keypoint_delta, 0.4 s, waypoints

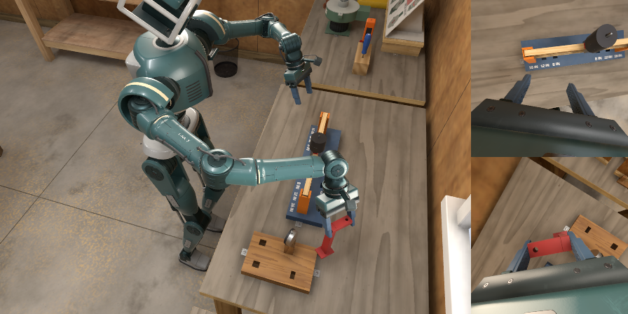R 266 916 525, 18 92 -35, -89 0 -45, 69. L 229 888 1077, 28 93 -24, -63 -1 -78, 72. Base. Camera 1128, -3 75 66, 100 4 0

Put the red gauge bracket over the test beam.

R523499532501500551567499504 L499500501 B500500500
